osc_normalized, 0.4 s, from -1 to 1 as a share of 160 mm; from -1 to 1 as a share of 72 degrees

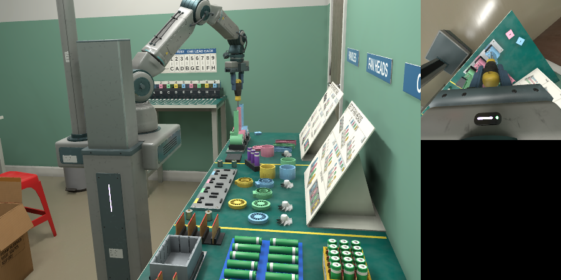R 593 -292 1057, 0 1 -100, 75 -66 0, 31. Base. Camera -1285 -548 1285, 95 20 -24, 20 -98 -4

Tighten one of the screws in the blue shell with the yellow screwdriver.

[-0.006, 0.001, -0.038, 0.000, 0.001, 0.227, 1.00, 0.000, 0.000, 0.000]
